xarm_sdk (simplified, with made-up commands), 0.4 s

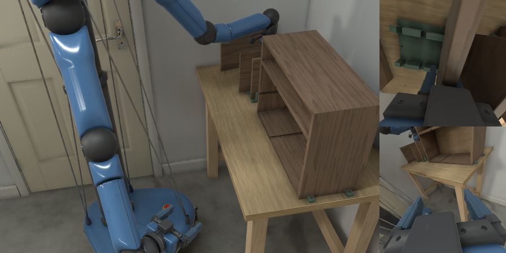R 467 -317 138, 14 96 -26, 98 -17 -9, 94. L 398 637 148, 0 0 -100, 59 -81 0, 31. Base. Camera 872 -965 1104, -38 68 -63, 89 46 -5
right.set_servo_cartesian([466.8, -317.2, 138.2, -161.4, -74.3, 62.3])
right.set_gripper_position(850)
left.set_servo_cartesian([398.3, 636.6, 148.4, 179.8, 0.1, 36.2])
left.set_gripper_position(277)
base.move(0.0, 0.0, 0.0)

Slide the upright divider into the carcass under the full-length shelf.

right.set_servo_cartesian([466.6, -317.3, 138.2, -161.4, -74.3, 62.3])
left.set_servo_cartesian([398.5, 636.5, 149.0, 180.2, 0.0, 36.2])
left.set_gripper_position(0)
